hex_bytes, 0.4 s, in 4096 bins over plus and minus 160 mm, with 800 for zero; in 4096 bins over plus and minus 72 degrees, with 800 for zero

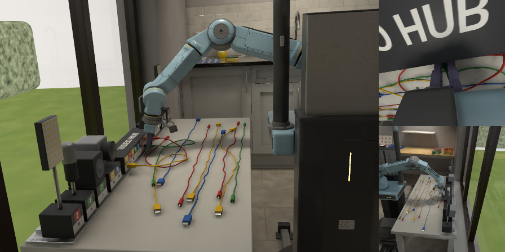R -180 431 1362, -20 98 3, 16 1 99, 10. Base. Camera 469, -2 26 97, 100 6 0

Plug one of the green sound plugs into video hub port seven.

8147FC805800800800FFF800800800
